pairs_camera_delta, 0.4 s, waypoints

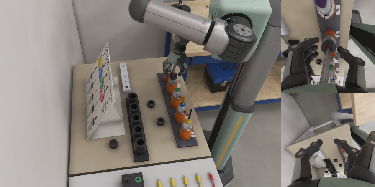R 69 -463 1516, 0 67 74, 99 12 -10, 30, tips 0 -24 145, 23 103 129, 0 23 147, -23 99 133. L 175 -108 1366, -9 67 74, 100 8 4, 53, tips 0 35 145, 23 -32 146, 0 -36 147, -23 -35 146. Base. Camera 1951, 1 -67 -74

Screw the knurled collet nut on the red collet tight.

R: position x=+0 y=+0 z=+0 grip=-1 thumb thumb_x=+0 thumb_y=+0 thumb_z=+0 index index_x=+0 index_y=-1 index_z=+0 middle middle_x=+0 middle_y=-1 middle_z=-1 ring ring_x=+0 ring_y=+4 ring_z=-4 | L: position x=+0 y=+0 z=+0 rotation rx=+0.1 ry=-32.7 rz=-35.8 grip=-1 thumb thumb_x=+0 thumb_y=+2 thumb_z=+0 index index_x=+0 index_y=-2 index_z=+0 middle middle_x=+0 middle_y=+1 middle_z=+0 ring ring_x=+0 ring_y=+0 ring_z=+0 | base forward=+0 left=+0 turn_left=+0.0
